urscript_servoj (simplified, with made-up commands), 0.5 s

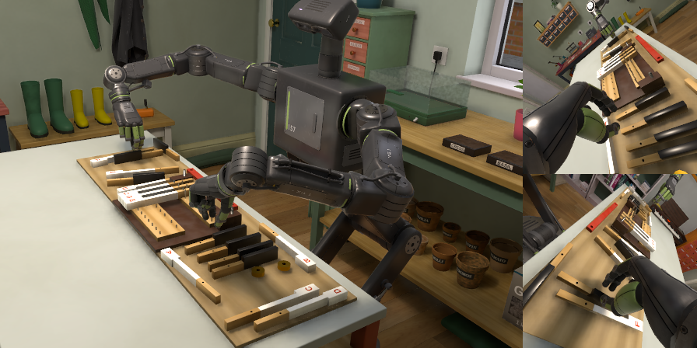R joints 105 73 -114 73 136 -85 -96, 424 -415 63, 0 1 -100, 1 100 1, 13, tips 15 33 124, 24 61 125, 6 61 126, -10 41 66, -22 39 59. L joints 77 52 -62 81 119 -81 -57, 506 235 120, 0 -19 -98, -8 98 -19, 19, tips 15 -30 124, 24 -64 126, 6 -64 126, -10 -40 66, -21 -39 60. Torso joints 351. Base. Camera 1024 1142 675, -53 -75 -40, -83 56 4
right: servoj([1.8394, 1.2808, -1.9913, 1.2780, 2.3700, -1.4769, -1.6669])
right: rq_move(220)
right: set_thumb([0.015, 0.033, 0.124])
right: set_index([0.024, 0.061, 0.125])
right: set_middle([0.006, 0.061, 0.126])
right: set_ring([-0.010, 0.041, 0.066])
right: set_little([-0.022, 0.039, 0.059])
left: servoj([1.3467, 0.8993, -1.0889, 1.4133, 2.0761, -1.4074, -0.9932])
left: rq_move(205)
left: set_thumb([0.015, -0.030, 0.124])
left: set_index([0.024, -0.064, 0.126])
left: set_middle([0.006, -0.064, 0.126])
left: set_ring([-0.010, -0.040, 0.066])
left: set_little([-0.021, -0.039, 0.060])
set_torso([0.351])
set_base([0.000, 0.000, 0.0000])

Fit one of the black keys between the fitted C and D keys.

right: servoj([1.7855, 1.2760, -1.9913, 1.2724, 2.3776, -1.4354, -1.7023])
right: rq_move(219)
right: set_thumb([0.015, 0.032, 0.124])
right: set_middle([0.006, 0.060, 0.125])
right: set_little([-0.021, 0.039, 0.059])
left: rq_move(206)
left: set_index([0.024, -0.065, 0.126])
left: set_middle([0.006, -0.064, 0.125])
set_base([0.000, 0.000, -0.0002])
